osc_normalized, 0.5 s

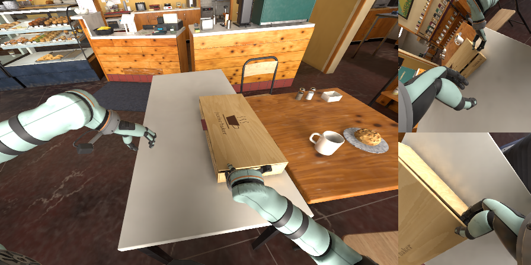R 476 32 856, 86 41 -29, -28 -10 -96, 13, tips 12 27 105, 18 53 106, 3 52 105. L 400 310 988, 9 8 -99, -59 81 1, 33, tips 13 -18 105, 18 -63 105, 3 -63 105. Base. Head 17 36. Camera 156 28 1348, 68 24 -69, 29 -95 -4

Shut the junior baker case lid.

[-0.013, 0.000, -0.010, 0.000, 0.000, 0.000, 0.67, 0.000, 0.000, 0.000, 0.001, -0.012, -0.005, 0.000, 0.007, 0.001, 0.000, 0.000, 0.000, 0.000, 0.000, 0.000, 0.19, 0.000, 0.000, 0.000, 0.000, 0.000, 0.000, 0.000, 0.000, 0.000, 0.000, 0.000, 0.000, 0.000, 0.000]
